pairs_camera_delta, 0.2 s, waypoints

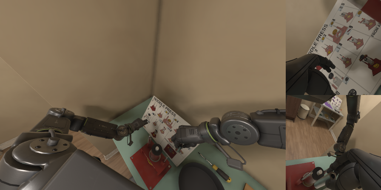R 150 201 378, 2 71 70, -97 -15 18, 10, tips 11 28 104, 20 50 106, 4 50 105, -9 36 47, -18 35 43. L -5 225 704, 22 31 93, -81 59 0, 69, tips 13 2 105, 20 -80 106, 5 -80 105, -8 -34 55, -18 -33 50. Base. Camera 801, 0 -71 -70

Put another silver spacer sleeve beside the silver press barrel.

R: position x=-36 y=+13 z=+1 rotation rx=-0.1 ry=-5.1 rz=-4.3 grip=-10 thumb thumb_x=+2 thumb_y=+15 thumb_z=-5 index index_x=-1 index_y=-9 index_z=-3 middle middle_x=+1 middle_y=-7 middle_z=-3 ring ring_x=+0 ring_y=+0 ring_z=+0 little little_x=+1 little_y=-1 little_z=+1 | L: rotation rx=-0.1 ry=+0.2 rz=+0.4 grip=+1 thumb thumb_x=+0 thumb_y=+0 thumb_z=+0 index index_x=+0 index_y=+0 index_z=+0 middle middle_x=+0 middle_y=-1 middle_z=+0 ring ring_x=+0 ring_y=+0 ring_z=+0 little little_x=+0 little_y=+0 little_z=-1 | base forward=+0 left=+0 turn_left=+0.0
